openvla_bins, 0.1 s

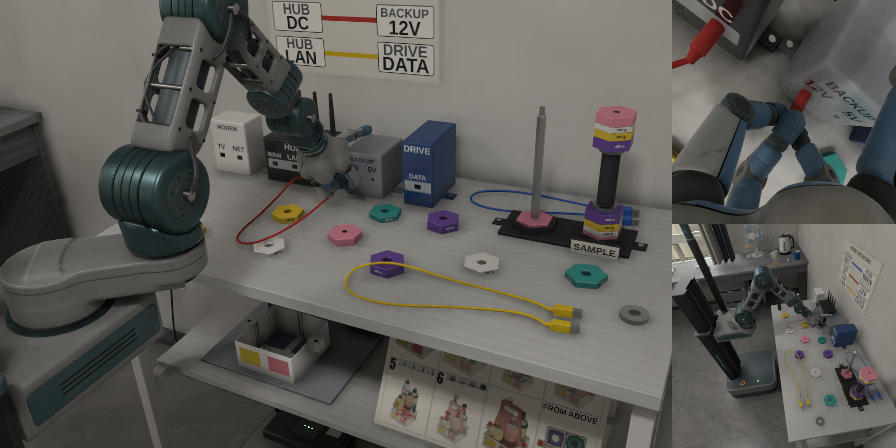R 16 -83 1439, 36 42 83, 82 28 -50, 0, tips 0 -7 155, 125 0 136, 0 8 156, 13 0 138. Base. Camera 1442, -7 -88 -47

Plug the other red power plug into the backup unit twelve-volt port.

128 128 128 128 128 128 0 128 128 128 128 128 128 128 128 128 128 128 128 128 128 128
